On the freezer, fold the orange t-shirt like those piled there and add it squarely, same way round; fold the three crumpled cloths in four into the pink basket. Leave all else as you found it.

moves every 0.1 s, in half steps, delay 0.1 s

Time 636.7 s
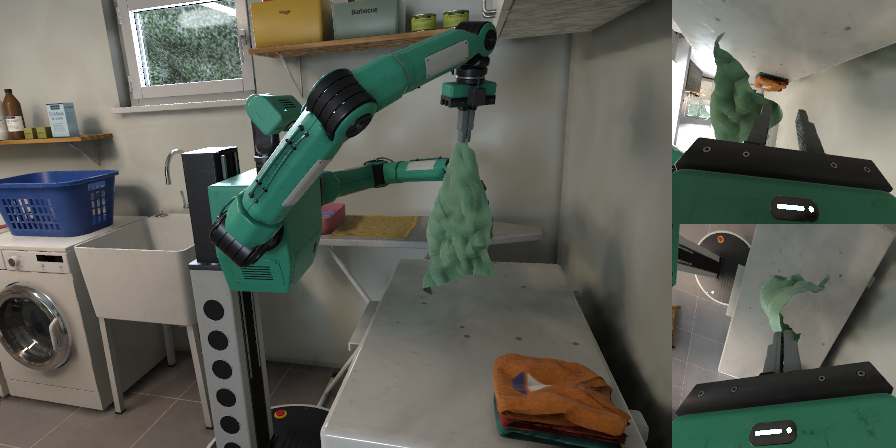C515 R570527518495598517596500527002e500502459 L596586577501547412600500501033e535572697

hold
hold
hold
hold
hold
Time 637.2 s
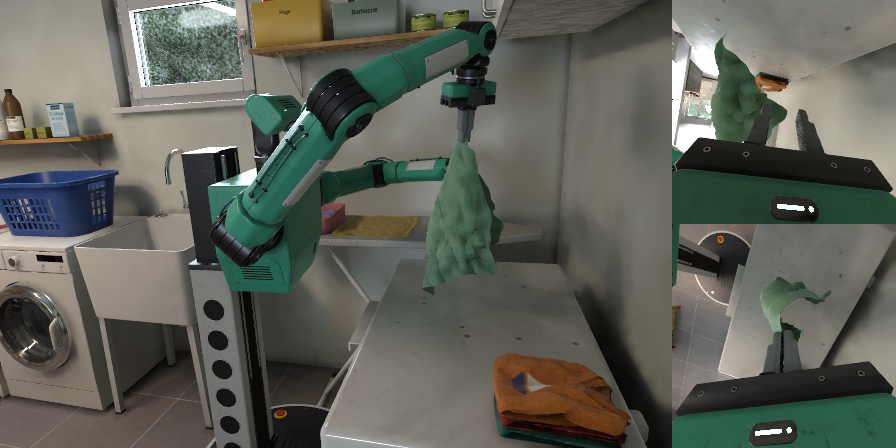C515 R570527518495598517596500527002e500502459 L596586578501547412600500501033e535572697

hold
hold
hold
hold
hold
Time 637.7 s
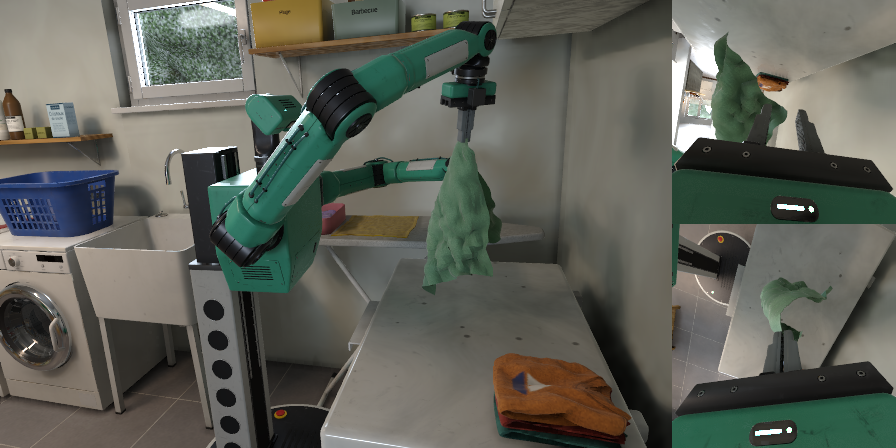C515 R570527518495598517596500527002e500502459 L596586578501547412600500501033e535572697

hold
hold
hold
hold
hold
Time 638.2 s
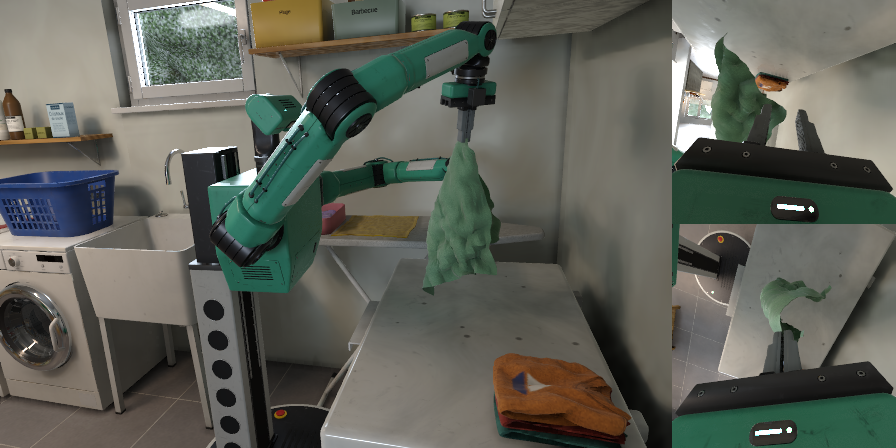C515 R570527518495598517596500527002e500502459 L596586578501547412600500501033e535572697

hold
hold
hold
hold
hold
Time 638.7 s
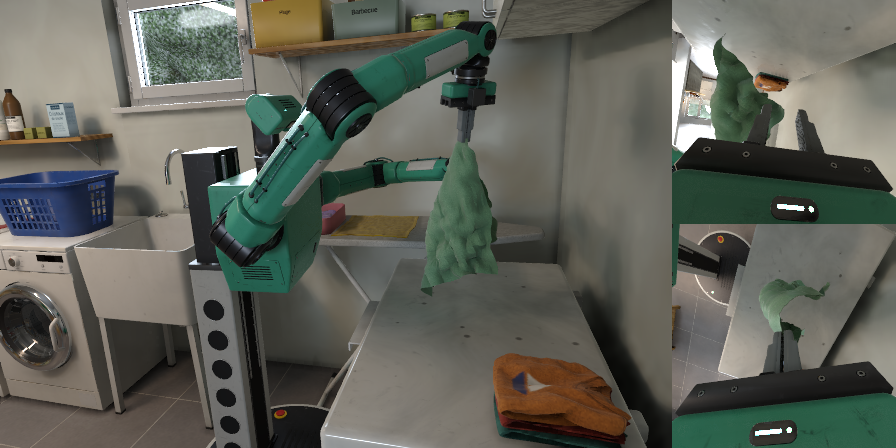C515 R570527518495598517596500527002e500502459 L596586578501547412600500501033e535572697

hold
hold
hold
hold
hold
L501494476493506501500
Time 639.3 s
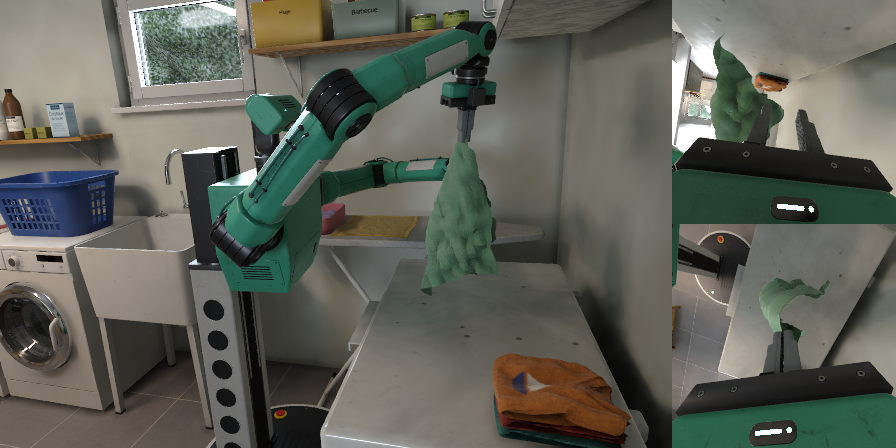C515 R570527518495598517596500527002e500502459 L596586578501547412600500501033e535572697

L508492455487514501500
L511494443484518501500e547520453
L511492443484516501500e545520452
L508490446484516501500e542520452
R494498500 L507492448484516501500
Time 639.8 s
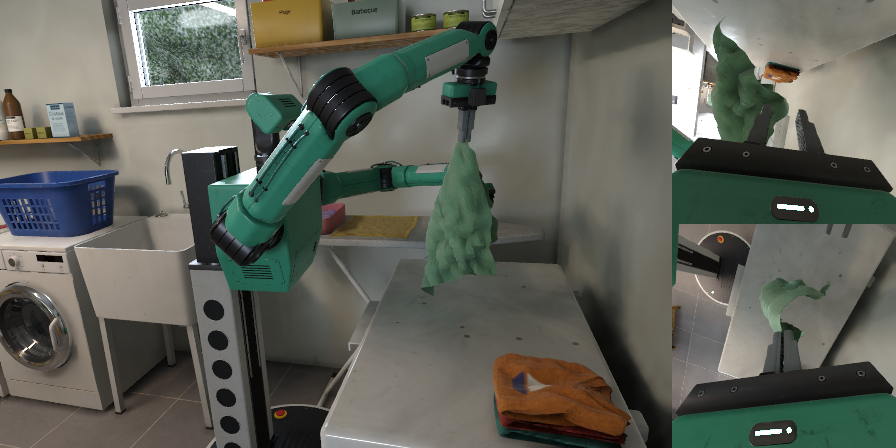C515 R571528518495598517596500526002e500502459 L599585567491538408600501490033e543575689

L504494453489512500500
L499500456492508500500e527536459
L496500459494506500500
L496504462496504501500
L496500462494504500500
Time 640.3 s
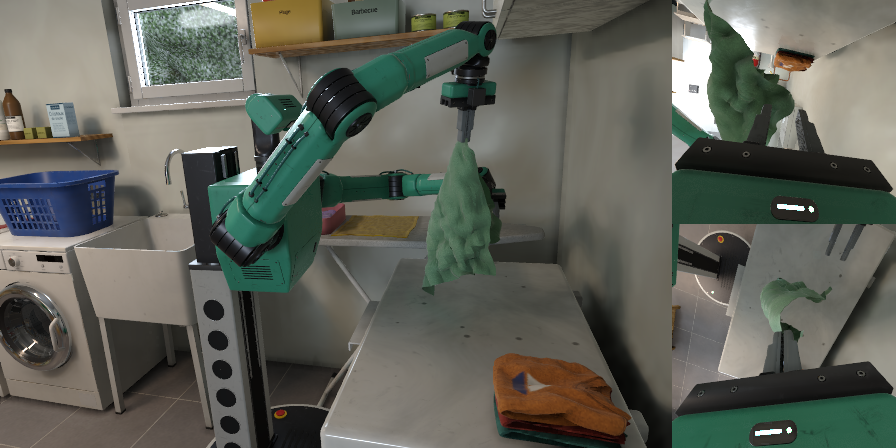C515 R570527518495598517596500527002e500502459 L600585556480529406598500480033e551583678

L494500463494504500500
L496500476
Le506510489
hold
hold
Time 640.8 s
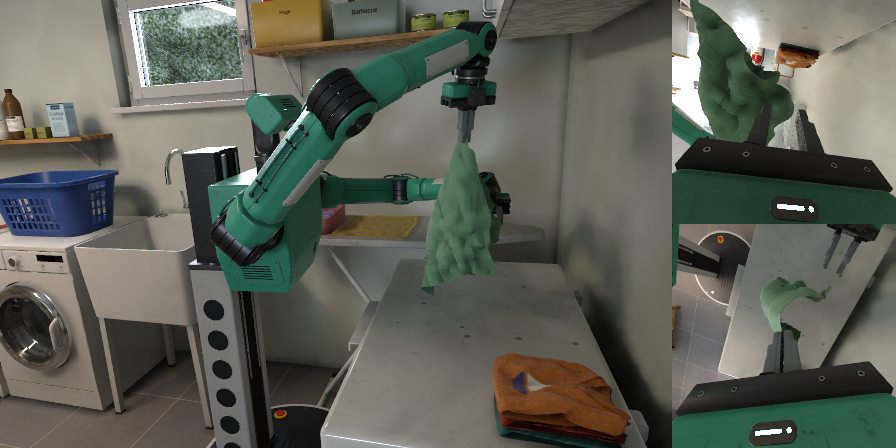C515 R570528518495598517596500526002e500502459 L599585549478526406597500477033e554585673

hold
hold
hold
hold
hold
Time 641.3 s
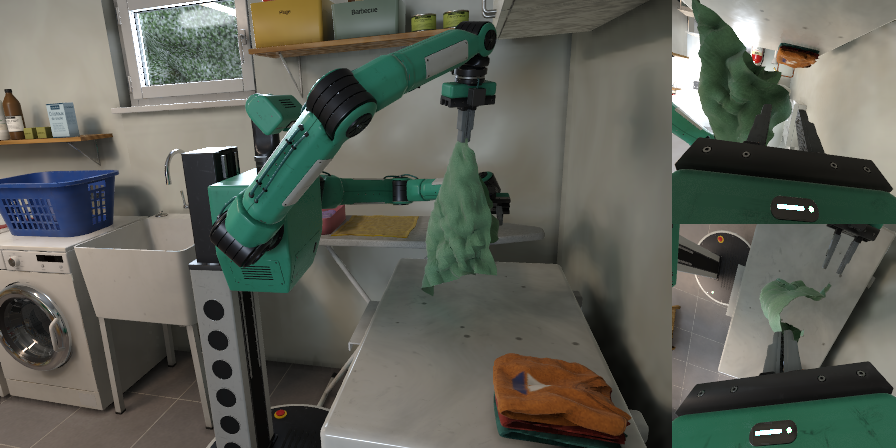C515 R570527518495598517596500527002e500502459 L599585549478526406597500477033e554586673

hold
L494500486
L493504473500500500497
L492506466
L492506469500500500496
L492504472
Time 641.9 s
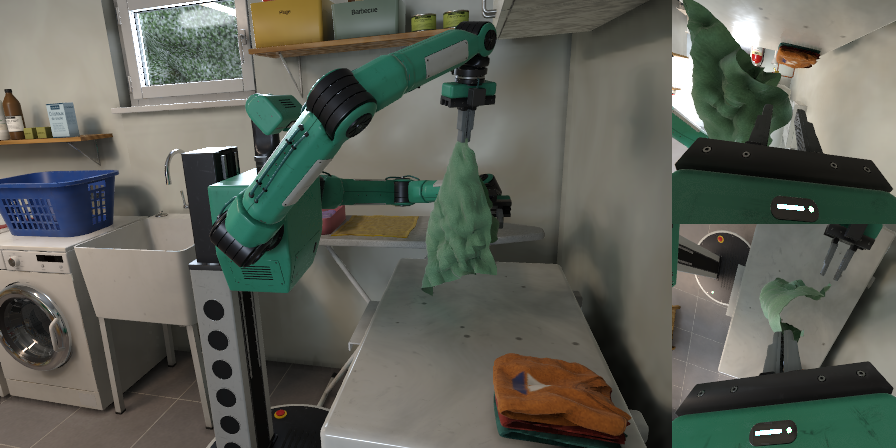C515 R570528518495598517596500527002e500502459 L598586544478526406597500477026e555587671

L492502475500500500496
L490502476
L492502477
L494500486
L497498494
